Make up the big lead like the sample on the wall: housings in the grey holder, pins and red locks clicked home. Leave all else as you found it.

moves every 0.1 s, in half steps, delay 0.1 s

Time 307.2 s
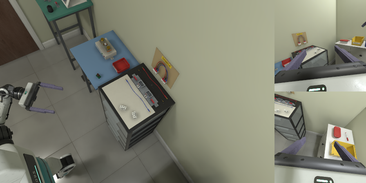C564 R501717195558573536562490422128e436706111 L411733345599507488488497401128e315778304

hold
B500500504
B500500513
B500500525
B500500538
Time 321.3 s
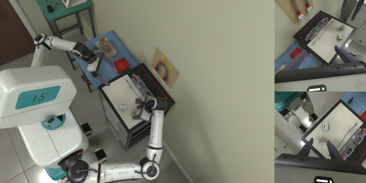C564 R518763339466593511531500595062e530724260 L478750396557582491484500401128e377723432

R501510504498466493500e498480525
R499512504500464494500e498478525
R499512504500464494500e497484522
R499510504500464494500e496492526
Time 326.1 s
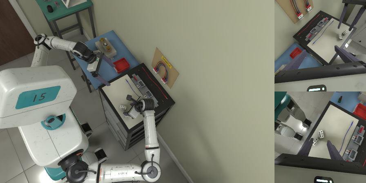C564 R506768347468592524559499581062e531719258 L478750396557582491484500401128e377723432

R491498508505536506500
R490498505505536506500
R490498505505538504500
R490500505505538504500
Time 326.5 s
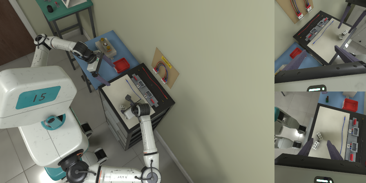C564 R503768348473590535579500561062e531719252 L478749396557582491484500401128e377723432

R492500506505536504500
R492498504505536504500
R490498505505536504500
R490498505506536502500
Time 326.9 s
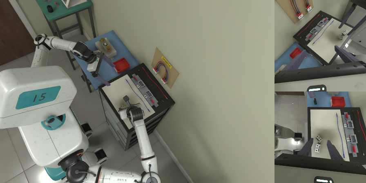C564 R501767350483587545593500536062e531719247 L478749396557582491484500401128e377723432

R492498504506536502500
R492500504506538502500
R490500505506538500500
R490498505506536500500
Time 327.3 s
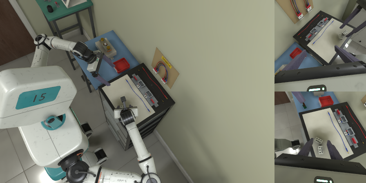C564 R499767351496585552600500509062e531719246 L478749396557582491484500401128e377723432

R492498504506534502500
R493500502506532502500
R494500500504526499500
R496500501502516501500
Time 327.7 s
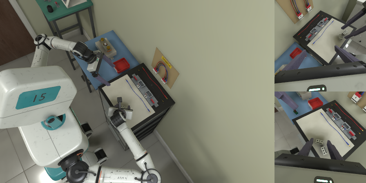C564 R498767351509582556599500484062e531719250 L478750396557582491484500401128e377723432

R497500501502508501500
R500500500
hold
hold
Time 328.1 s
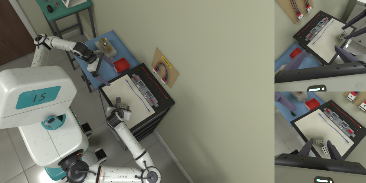C564 R497767351513582556598500478062e531720252 L478749396557582491484500401128e377723432

R501506503
R503516505e499500504
R501526509
R503530511
R503532511
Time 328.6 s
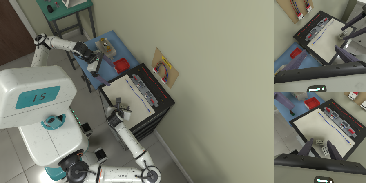C564 R498770353513582556598500478062e531720252 L478749396557582491484500401128e377723432

R503528509498498499500
R502518507
R501510504500500500500
hold
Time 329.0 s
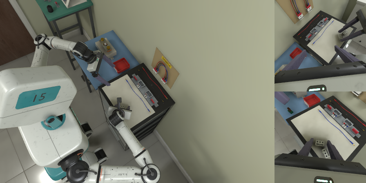C564 R498775355512582555598500479062e531724254 L478750396557582491484500401128e377723432

hold
hold
R500500500500500500468
hold
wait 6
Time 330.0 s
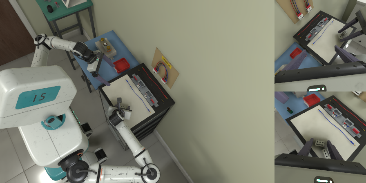C564 R498776355512582556598500479059e531724254 L478749396557582491484500401128e377723432

hold
hold
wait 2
R500488500
R500476500
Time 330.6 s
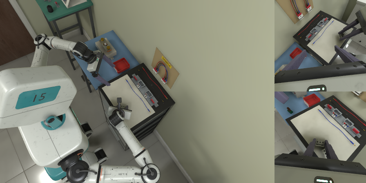C564 R498776355512582556598500479039e531724254 L478749396557582491484500401128e377723432

R506464508500504500500
R512458521500510500500
R525468539500520500500
R537482556500528500500
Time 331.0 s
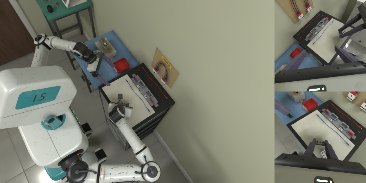C564 R500768358515582555596500473039e531720257 L478749396557582491484500401128e377723432

R544492566500534500500e491490575
R548496572501538498500e484490583
R548500574501538498500e480490582
R548502574503538499500
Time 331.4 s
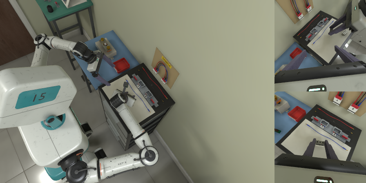C564 R510766373529583548586500449039e529718273 L478749396557582491484500401128e377723432

R550500575503538499500
R548498574502536501500
R547502570501534498500
R547504563501530498500
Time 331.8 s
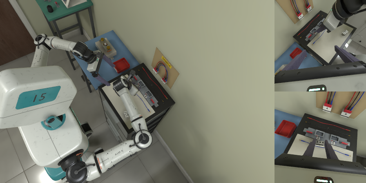C564 R521767389541583539568500427039e522717291 L478749396557582491484500401128e377723432

R541510551503522499500
R533514536503512499500
R523514520
R512510508
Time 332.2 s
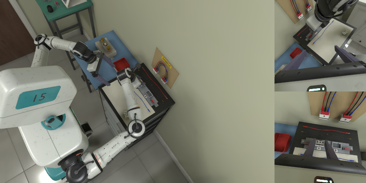C564 R529769399546582532557500418039e514717303 L478749396557582491484500401128e377723432

R504506501500500500500
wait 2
R500500500
hold
R500502500
R500504500
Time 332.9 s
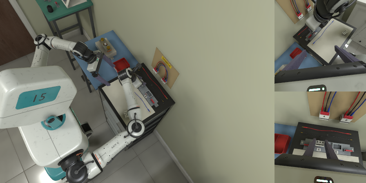C564 R530770399546582532557500418039e514718304 L478749396557582491484500401128e377723432

R500508500
R500510500
R500510500
R500508500
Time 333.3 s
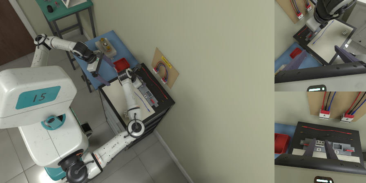C564 R530772399546582532557500418039e514719304 L478750396557582491484500401128e377723432

hold
hold
hold
R500502500
R500504500
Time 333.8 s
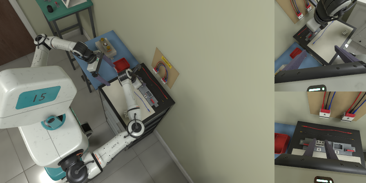C564 R530773399546582532557500418039e514719304 L478749396557582491484500401128e377723432

R500508500
R500510500
R500510500
R500506500500500500515
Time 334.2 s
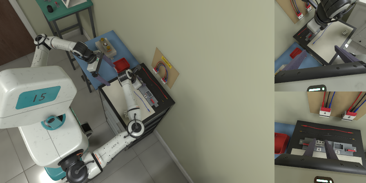C564 R530775399547582532557500418039e514720304 L478750396557582491484500401128e377723432

hold
hold
hold
hold
hold
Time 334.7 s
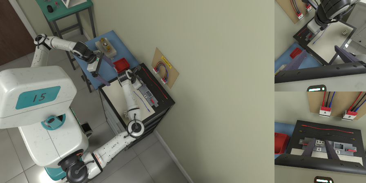C564 R530775399547582532557500418055e514720304 L478750396557582491484500401128e377723432

R498498499
R495492496
R490482493
R483470486500498500500
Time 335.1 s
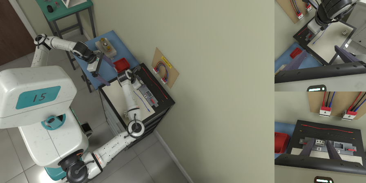C564 R529774399546582532557500418054e514720304 L478750396557582491484500401128e377723432

R481466481500492500503
R481472479500484500500
R486484479500474500505
R488494479500468500500
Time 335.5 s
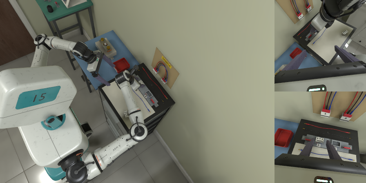C564 R525768395544582537564500424055e517717300 L478749396557582491484500401128e377723432

R490498480500466500500
R490500480500464500500
R492502479500462500500
R492500479499462502500
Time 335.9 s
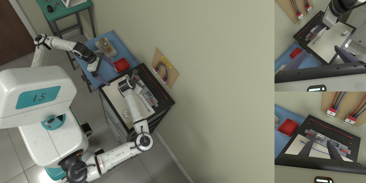C564 R523767390533582547583500443059e524718289 L478749396557582491484500401128e377723432

R490500478499464502503
R488500479500464500500
R490502478500464500500
R490500478498464499500
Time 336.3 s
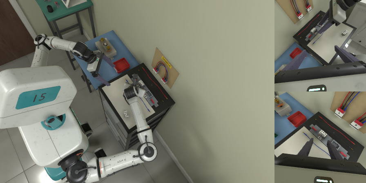C564 R520767386518582555595500469062e528720278 L478749396557582491484500401128e377723432

R490500478500462500500
R490500478500462500500
R490500478500464500500
R490500478500464500500
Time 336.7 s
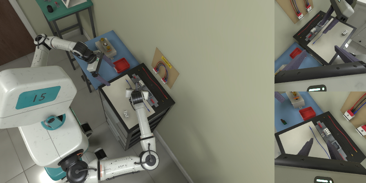C564 R518767380502582557600500497062e530721269 L478749396557582491484500401128e377723432

R491500476500464500500
R491500476500462500500
R491500476500462500500
R491502476498464499500
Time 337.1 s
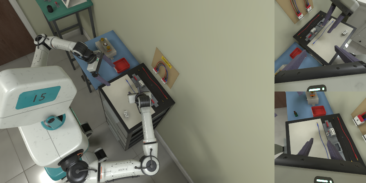C564 R516767375486582556597500525062e530723264 L478749396557582491484500401128e377723432

R489500475498464499500
R488500477500462500500
R491500476500462500500
R491500476500464500500
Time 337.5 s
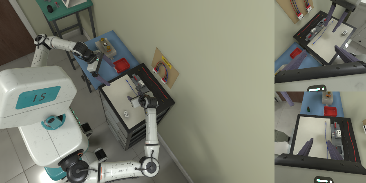C564 R514767370471582549586500551062e530725263 L478749396557582491484500401128e377723432

R491500476500464500500
R491500474500462500500
R491500474500462500500
R489500475498464499500
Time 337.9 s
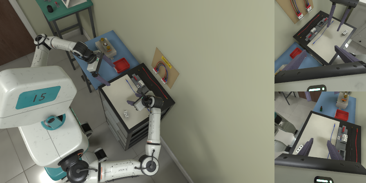C564 R512767364458582540568500573062e530726264 L478749396557582491484500401128e377723432

R489500475498464499500
R491500474500464500500
R491500474500462500500
R493500475500462500500
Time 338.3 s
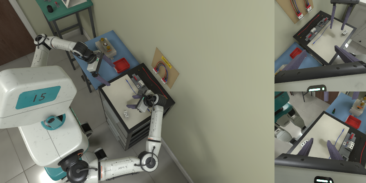C564 R510767359450582528549500587062e529726268 L478749396557582491484500401128e377723432

R493500475500464500500 L500500500
R493500475500464500500
R491500474498464499500
R492502472498464499500
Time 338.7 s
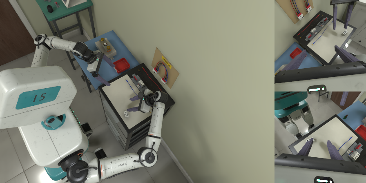C564 R508767353443582511518500598062e528725273 L478749396557582491484500401128e377723432

R491502474500464500500
R493500475500464500500e496482520
R493500475500462500500e496470518
R495498475500464500500e496470518
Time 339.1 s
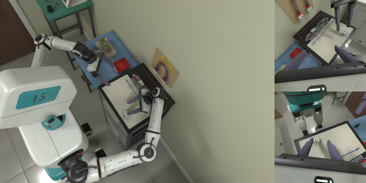C564 R506767347443582495490500600062e527723278 L478749396557582491484500401128e377723432

R495500477498468499500e495472515
R497500482500476500500e498478514
R499500489500484500500e498484508
R499500496e499494504
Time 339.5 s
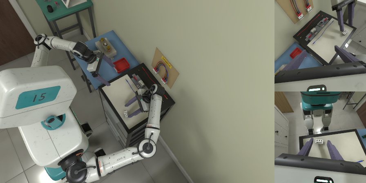C564 R505767343445582482469500595062e527717281 L478750396557582491484500401128e377723432

R499500497
hold
hold
R498508499
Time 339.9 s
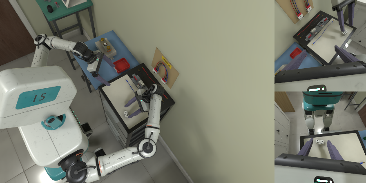C564 R505767342446582481467500595062e527716282 L478750396557582491484500401128e377723432

R494516498e502498494
R490524497e502494492
R489530496e502502492
R489530494
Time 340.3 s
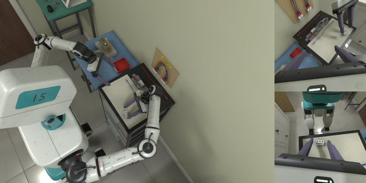C564 R503771342446582481468500595062e527716281 L478749396557582491484500401128e377723432

R491526495
R494520498
R496512499
hold
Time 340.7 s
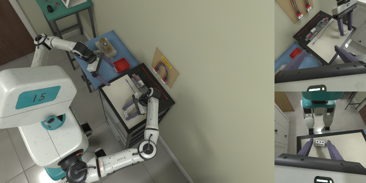C564 R502776341445582481468500595062e527718280 L478749396557582491484500401128e377723432

hold
R500500500500500500468
hold
hold
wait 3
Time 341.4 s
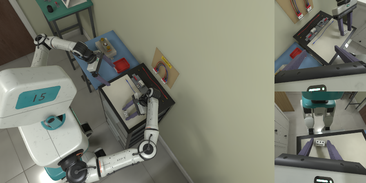C564 R502776341446582481468500595048e527719279 L478749396557582491484500401128e377723432

hold
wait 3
R499488502
R499476502
R501464503500504500500
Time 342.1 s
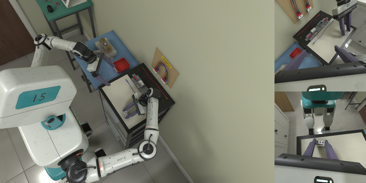C564 R502775341445582481468500595040e527718279 L478749396557582491484500401128e377723432

R503458503500510500500
R508468509500518500500
R510482514500526500500
R514492517500534500500
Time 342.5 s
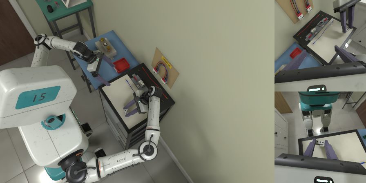C564 R502768342445582486475500597040e528715278 L478749396557582491484500401128e377723432

R513498519500536500500
R513500519500536500500
R515500519500538500500
R517500518500538500500
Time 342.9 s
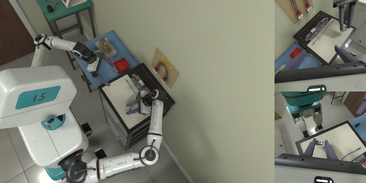C564 R505767346443582500501500600040e529715272 L478749396557582491484500401128e377723432

R515500517500536500500e506496468
R515500519502536501500e506496468
R515500519502538501500e504496468
R515500517500538500500
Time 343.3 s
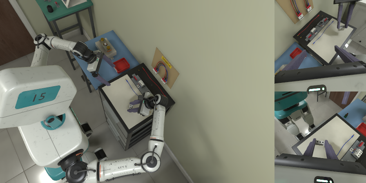C564 R509767350445582517529500596040e530715266 L478749396557582491484500401128e377723432

R515500517500536500500
R517500518500536500500
R517500518500536500500
R517500518500536500500
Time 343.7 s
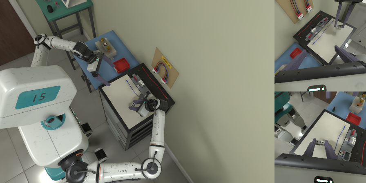C564 R512767354452582532555500583040e531714259 L478749396557582491484500401128e377723432

R517500518500538500500
R517498518500538500500
R518498516500536500500
R516500516500536500500
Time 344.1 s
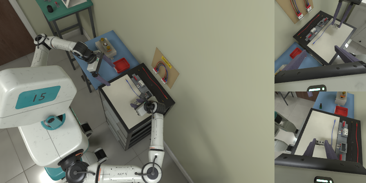C564 R516767358463582544577501564040e531713255 L478749396557582491484500401128e377723432

R517500518500536500500
R517500518502536501500e499480491
R518500516500538500500e498476493
R518500516501538498500
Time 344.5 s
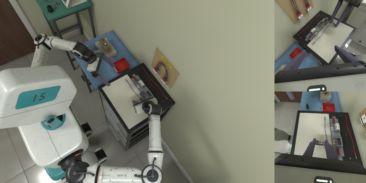C564 R520767362476582552591501541040e531710252 L478749396557582491484500401128e377723432

R518500516500536500500
R518500516500536500500
R518500516500538500500
R516500516500538500500
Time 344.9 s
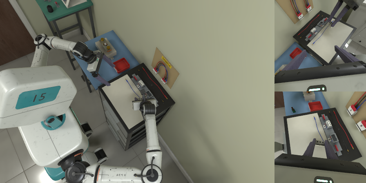C564 R524767366492582557599500513040e531706252 L478749396557582491484500401128e377723432

R518498516500538500500
R519500514500538500500
R519500514500538500500
R517500514500536500500
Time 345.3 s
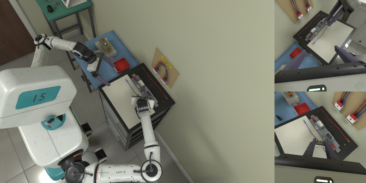C564 R528767369509582557599500485040e530702257 L478749396557582491484500401128e377723432

R519500514500536500500
R519500514500538500500e492482537
R519500514500538500500
R517498514500538500500
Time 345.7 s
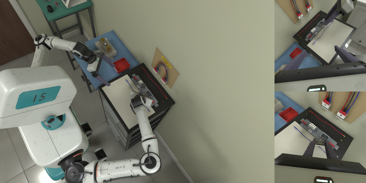C564 R532767372524582552591500458040e529699264 L478750396557582491484500401128e377723432

R517500514500538500500
R517500514500538500500
R517500514500536500500
R519502514501534498500
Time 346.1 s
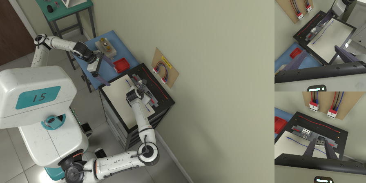C564 R536767375538582543575500433040e526697275 L478749396557582491484500401128e377723432

R520504515501530498500
R522510515500520500500
R520516515500510500500
R515514511500504500500
